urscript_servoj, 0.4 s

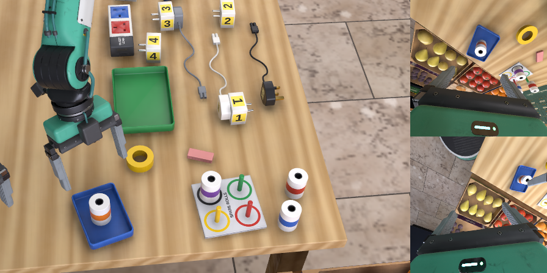R joints 98 10 -85 89 -82 97 -100, 553 59 274, 0 0 -100, 0 100 0, 110. L joints -40 134 24 124 86 -40 60, 540 298 172, 34 -5 -94, 12 99 -1, 110. Torso joints 660. Camera 1129 -111 1169, -39 48 -79, 72 69 6
servoj([1.7174, 0.1739, -1.4844, 1.5492, -1.4299, 1.6849, -1.7522]) # right
rq_move(0) # right
servoj([-0.6945, 2.3379, 0.4137, 2.1597, 1.4988, -0.7016, 1.0501]) # left
rq_move(1) # left
set_torso([0.660])

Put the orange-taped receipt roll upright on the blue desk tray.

halt
